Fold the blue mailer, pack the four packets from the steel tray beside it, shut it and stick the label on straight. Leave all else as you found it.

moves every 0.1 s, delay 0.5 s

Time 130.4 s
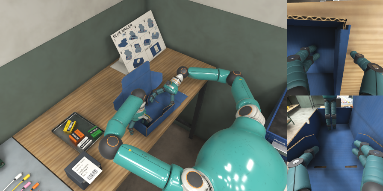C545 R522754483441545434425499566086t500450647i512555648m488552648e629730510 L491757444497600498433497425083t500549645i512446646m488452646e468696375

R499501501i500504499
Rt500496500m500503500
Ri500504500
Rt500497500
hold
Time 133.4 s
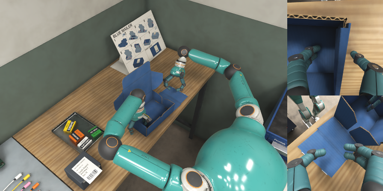C545 R543750507476583450406468492040t500471630i512528631m488528631e624719511 L491757445498600499433498425082t500549645i512455648m488443647e468696375

R506501506514484503500 L500512498496500502500i500497500m500503500
R507504509517478504500 Li500496501
R508505510519475505500 Li500495501m500503501
R509506510519475505500
R508506509516479504500 Li500494501m500503502
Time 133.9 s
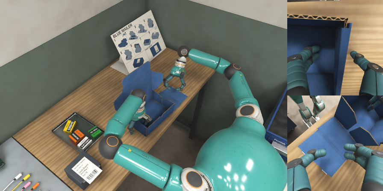C545 R543749508477584451406468488040t500471629i512528631m488528631e624718511 L491757445497600498434496425080t500549645i512454646m488450646e468696376

R505506507513484504500 Lm500504502
R503506504509489503500 Li500493501
R502505503505494501500 Lm500505502
R501505502 Li500493501
R500506501500499500500 Li500492501m500506502
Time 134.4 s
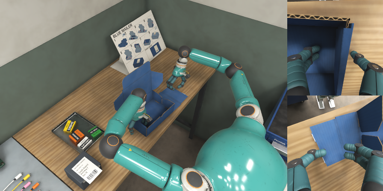C545 R548751512485595472422471444040t500471629i512528631m488528631e625716511 L491757445497600498434496425079t500549645i512454646m488450645e468696376

R500506501
R500505501 Li500491501
R499503501 Lm500507502
R499502501
Li500490501
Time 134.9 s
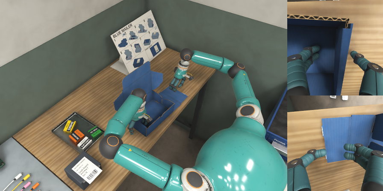C545 R550754514485597483435478427040t500471629i512528631m488528631e629717511 L491757445497600498434496425080t500549645i512454646m488450646e468696376

Lm500508501
R500501501 Li500489501
R503507501500501500500
R506514500 L501513499i500488500m500509501
R505515500 L502513500
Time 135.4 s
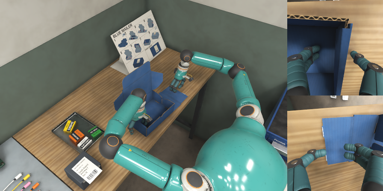C545 R550756515485597483435477427040t500471629i512528631m488528631e629717511 L491757445497600498434496425080t500549645i512454647m488450647e468696376

R501512501e503500500 L503513500i500487500
R499507501 L502513499i500486500
L501513498495501502500
R499503501 Li500485499
Li500484499
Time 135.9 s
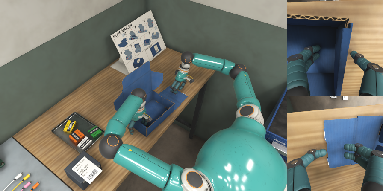C545 R552760514485597483435477428040t500471629i512528631m488528631e631718511 L491757445497600498434496425079t500549645i512455647m488451647e468696376

Rt500499501 Li500484499
R497502498 L501513498
R494502495 L501513498i500492500m500505501
R493501493t500499501 L501514498i500495500m500504501
R493501493 L502514498i500497500m500503501
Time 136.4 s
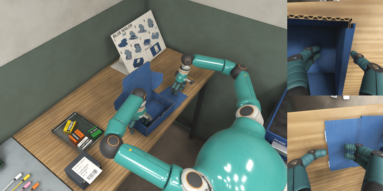C545 R552762515485598484435478428039t500472629i512528631m488528631e632718511 L491757446497600498433496426079t500549645i512453647m488453647e468697377

R494501495t500501501 Li500498500m500502501
L501514498i500498500m500501501
Rt500505500 Li500499501m500499501
Rt500507500 Li500500501m500498501
Rt500508499 Lm500497501
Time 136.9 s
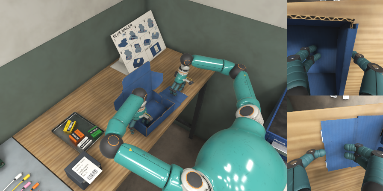C545 R550761513485598484434478428043t500468630i512528631m488528631e631718511 L492757446497600498433496426081t500549645i512446646m488455646e468697377

R497500497t500509499 Li500501502m500496502
R496497497 Li500502502m500495502
R496494497t500510498 Li500503502m500494502
R496492497 Li500504501m500492501
R495491496t500511496 Lm500491501
R494491495t500512496 Li500505501m500490501
R493489494t500512495 Li500506501m500489501
R492487492t500512495 Li500507501m500488501
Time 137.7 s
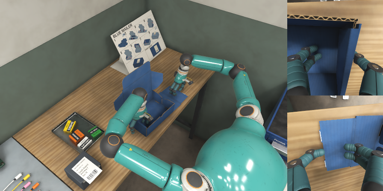C545 R550760513486598484434478428044t500467632i512528631m488528631e630718511 L492757446497600498433497425079t500549645i512448646m488457646e469697377

R490485490t500512495 Lm500487501
R487484487t500512496 Li500508501m500486500
R485486485 Li500509501m500485500
R484488483t500509499 Li500510501m500483500
R484492483t500505501 Li500511501m500483500
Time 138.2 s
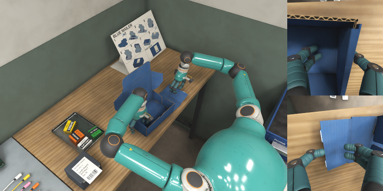C545 R550756512485598484434478428043t500468631i512528631m488528631e629716511 L492757446497600498434497425079t500549645i512448646m488457647e469697377

R485493485t500501502 Li500512501m500482500
R498493499t500498504 Li500513501m500482500
R512493516t500496504 Li500514501m500481500
R523506527t500494503e525496499 L500514497495501503500i500515501m500480499
R526523530t500493501 Li500515501
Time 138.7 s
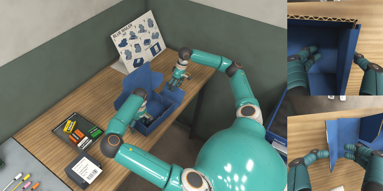C545 R544746506485598484435478428031t500479625i512528631m488528631e622714511 L492757446497600498434497425080t500549645i512447646m488456646e469697377

R519535522 Li500514501m500481499
R508540510 Li500513501
R496531498t500498500 Li500513501m500491499
R490519490 Lm500493500
R491509491 Lm500496500
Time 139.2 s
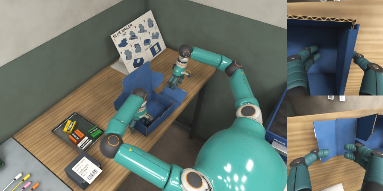C545 R547744509485597483435477428034t500477629i512528631m488528631e625713511 L492757446497600498434496425080t500549645i512449646m488454647e469697377

Li500512502m500501501
Lm500503501
Lm500505501
Lm500507501
Li500511502m500509501
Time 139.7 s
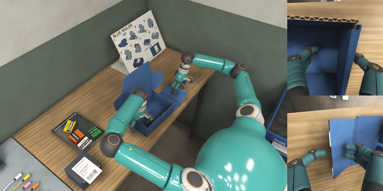C545 R551760513485597483435477428040t500471629i512528631m488528631e631718511 L492757446497600498433497425085t500549645i512452646m488440646e469696377

Lm500511501
Li500510502m500513501
R498500499499500501500t500505500i500496500m500496500 Li500509502m500513500
R494496494495500505500t500506500i500495500m500495500 Lm500513500
R490491490490500508500t500505500i500495500m500495500 Lm500511500
R490486490489500509500i500495500m500495500 Li500508502m500507500
R490484490490500509500t500501500
R491483491493500506500t500499500 Lm500501501
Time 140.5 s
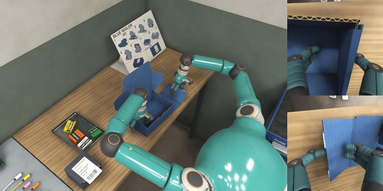C545 R550761512485597483435477428040t500471629i512528631m488528631e630718511 L493757447497600498433497426082t500549645i512454646m488445646e469696378

R490480491496500503500t500501499i500498499m500498499 Li500508502m500499501
R488476489500500500500t500505497i500495498m500495498 Lm500498501
R486473486503500498500t500509496i500494497m500494497e483487501 Li500507502m500497500
R483473483505500495500t500506497m500496498 Lm500496500
R480476480507500493500t500500502i500503502m500503502 Lm500495500
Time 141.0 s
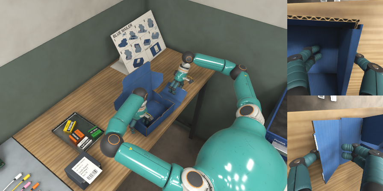C545 R546755507472591469439458433028t500476630i512521631m488522631e632719511 L492757447497600498433497425076t500549645i512453646m488458646e469696378

R477481476509500492500t500497503 Lm500495500
R475487475509500492500t500497503 Lm500495500
R474492473509500492500t500498502 Lm500495501
R476495475508500493500i500501500 Lm500495500
R494495496505500496500t500501500e487488496 Lm500495500
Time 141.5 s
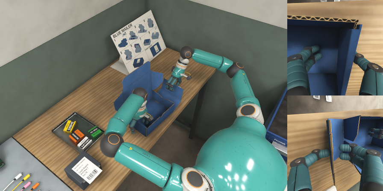C545 R539741499474592471438461432017t500481627i512515628m488516628e620713511 L492757446497600498433497425077t500549645i512453647m488456647e469696377

R516494519500500499500t500503499e520486503 Li500507501m500495500
R529497533497500502500e540493506 Lm500495500
R530497534495500504500t500503499e540500506
R528488526495500504500t500503499e534498503 Le502503506
R523475516496500504500t500501499 Lm500494501
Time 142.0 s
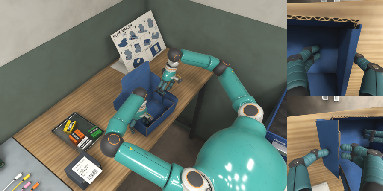C545 R528735488487598486434480427028t500475631i512520631m488520631e602708508 L492757446497600498433497425079t500549645i512452647m488454647e469696377

R514481507
R505493503 Li500508502
hold
hold
R515504512490500508500 Lm500494501
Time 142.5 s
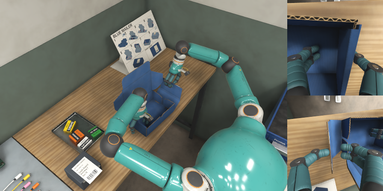C545 R542729501482596481435474428024t500479630i512520631m488520631e620703510 L492757446497600498433497425079t500549645i512452646m488453646e469696377

R530508522481500516500
R537516524478500520500
R532526517478500520500e560509487
R526537508479500519500 Lm500493500
R519543500480500518500
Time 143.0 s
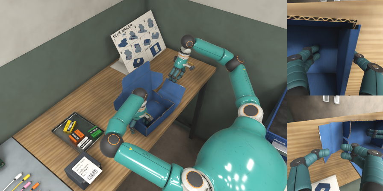C545 R545726502481596480436472429024t500479630i512520631m488520631e621703510 L492757446497600498433497425080t500549645i512451646m488453646e469696377

R503536489482500516500 Lm500493500
R487527480485500513500
R479513476491500508500 Lm500492500
R478504477496500503500
R479500477498500501500
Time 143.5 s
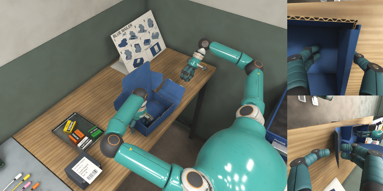C545 R561738510450567445455426450024t500479630i512520631m488520631e655710504 L492757446497600499433497425079t500549645i512452647m488453647e469697377

R479498478498500501500 Li500509501m500492500
R479497479498500502500e491504504
R479497479e490503504
R480494479498500502500e489504504 Lm500491500
R481492481498500502500
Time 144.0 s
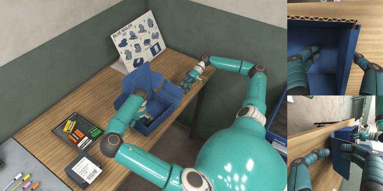C545 R553746499440547435468412466025t500479630i512520631m488521631e654716505 L492757446497600498433497425079t500549645i512452647m488453647e469697377

R483494483i500501501
R485496485501500499500
R487497488503500497500
R489499490504500496500 Lm500490500
R492501493507500493500i500502501
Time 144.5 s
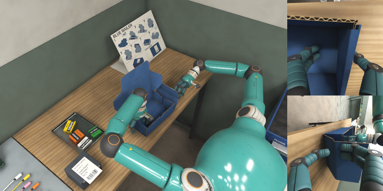C545 R544744488439543433471410468024t500479630i512520630m488520630e651718506 L492757446497600498433497425079t500549645i512452647m488453647e469696377

R493503494509500491500
R494504496511500490500i500504502m500503502
R496505498511500489500 Li500503501
R496505498511500489500i500503502 Li500500501m500497500
R496506498511500489500 Li500498502m500499501
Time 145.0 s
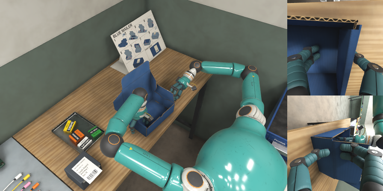C545 R538741481440547435469412466022t500479629i512518629m488518629e645718508 L492757446497600498433496425079t500549645i512453646m488452646e469696377

R496507498511500488500i500502502m500502502 Li500497502m500500501
R496508498512500488500 Li500495502m500501501
R497508499514500487500i500501502m500501502 Li500494502m500503501
R497510499514500486500 Li500493502m500504501
R497509500514500486500e473489501 Li500491502m500505501e502505507
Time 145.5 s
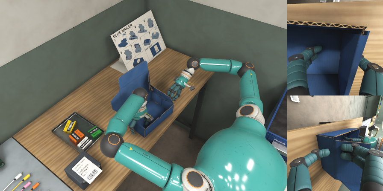C545 R536742480449565444456424452025t500479629i512521630m488520630e640714509 L492757446497600498433496426079t500549645i512459646m488446646e469696377

R498509500514500486500i500499502 Li500490501m500506501
R498509501514500487500 Li500489501m500507501
R499509501514500487500m500499501 Li500487501m500509501
R499509502514501486500i500498501 Li500486501m500510501
R499508502515501487500m500499499 Li500485501m500511501
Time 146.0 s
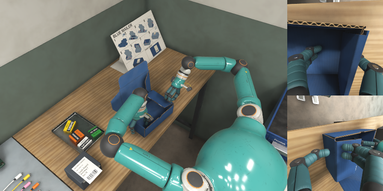C545 R536744479466587463442450436026t500479629i512522631m488522631e625708510 L492757446497600498433496426079t500549645i512458646m488446646e469696377

R500510502515501487500i500498501m500499499 Li500484501m500513501
R500514503513501487500 Li500483501m500514501
R501521504511500488500m500499500 Li500482501m500514501
R501525504509500491500 Li500482500m500513501
R501523503506500495500i500497501 Li500480500m500513501
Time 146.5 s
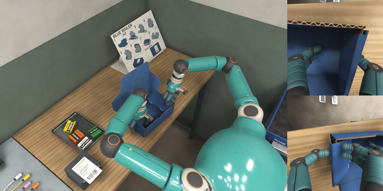C545 R536747479486598484435478428026t500479629i512522631m488522632e613704509 L492757446497600498433496426080t500549645i512458646m488446646e469696377

R501522503i500497500e496505500 Li500479500m500513501
R501516504i500496499m500499500 Li500478500m500514501
Li500477499
Ri500496498
R501502503i500496498 Li500483499
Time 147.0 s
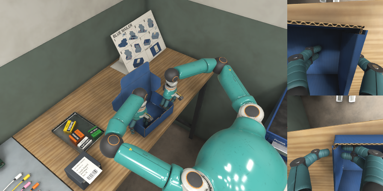C545 R536754479506600506433508426026t500479629i512522632m488521630e599704506 L492757446497600498433496426078t500549645i512457646m488449646e469696377

Ri500496498 Li500490499m500503501
Li500498500m500500502
R501502503t500504500m500496500 Li500501501m500498502
R502503504498500501500i500498499m500495500 Li500504501m500497502
R504504506496500504500t500504500i500499499m500500501 L499512498i500506501m500495502
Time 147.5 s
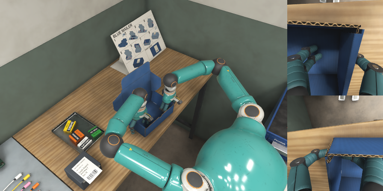C545 R536758479506600507433510426025t500479629i512521632m488521630e599705506 L492757446497600498433496426080t500549645i512444646m488459646e469696377

R504505506495501504500t500503500m500501500 L498502499i500509501m500494502
R504505506496501503500t500503500 L497488499i500512501m500492502
R503504505497500502500i500499500 L497468501i500511501m500492501
Rt500501498i500498499m500497498 L498450503499500501500i500506500m500496499e509476502
Rt500507495i500492497m500491496 L502453507501500498500i500503500m500499499e509478502
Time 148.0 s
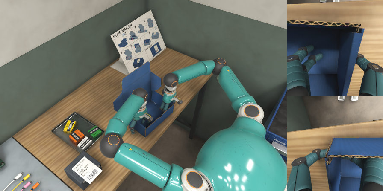C545 R536759480505600505433507426021t500482629i512520631m488519631e600705507 L492757446497600498433496426082t500549645i512438646m488460646e469696377

Rt500513490i500486493m500485493 L506462513504500495500
Rt500515490i500486493m500485493 L513478522508501492500
Rt500514492i500487494m500487494 L519489529512500489500
Rt500512494 L522496532514500488500
Rt500511495i500489495m500488494 L523498534514500487500e500510507
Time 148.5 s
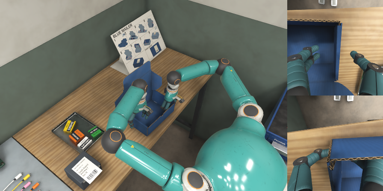C545 R537760481500600500433500426018t500484629i512520630m488519630e606707509 L492740447496600496433495426080t500549645i512451647m488452647e472688378

Rt500511495i500488495m500487494 L523503536513500488500e502511511
Ri500487494 L524510538511500490500e504515516
Rt500512494i500486493m500486493 L525518540509500492500e508519524
L524522540507499494500e511518525
Rt500513493i500486492m500486492 L515516525504499496500
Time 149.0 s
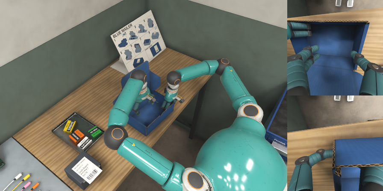C545 R537760481500600500433500426007t500491625i512515629m488514629e606707509 L500733461513598514434519428080t500549645i512451647m488452647e473690381

L505505509
hold
Rm500485491
hold
hold
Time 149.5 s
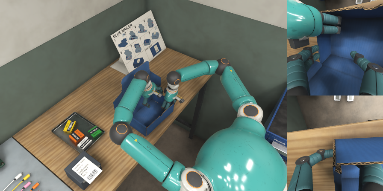C545 R537760481500600500433500426005t500492626i512513630m488513630e606707508 L514741482528591530439541432080t500549645i512451647m488452647e477698393

R500500499
R501500499
hold
hold
Rt500512494i500485491
hold
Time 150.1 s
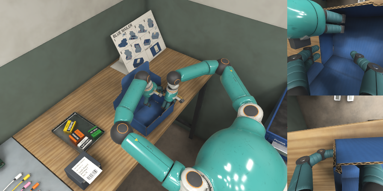C545 R537760481500600500433500426004t500492626i512513630m488513630e606707508 L513741482528591531439542433080t500549645i512451647m488452647e477699393

L499503500
L498509501500499500500
L497514500
L497514498
L496515497m500501500
L496518497i500503500m500503500
L495521497i500506500m500506500
